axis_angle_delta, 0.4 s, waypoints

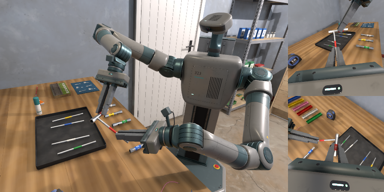R 615 -359 148, 61 0 -79, 0 -100 0, 14. L 651 -254 94, 0 -95 -31, -100 0 0, 7. Camera 1106 14 509, -84 -33 -43, -39 92 4

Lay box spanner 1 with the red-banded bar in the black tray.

right position: 0.0 0.0 0.2; rotation: 0.47 -0.70 0.53 0.3; gripper: 0.0
left position: 0.0 0.3 5.1; rotation: 1.00 0.00 0.00 26.7; gripper: 0.0
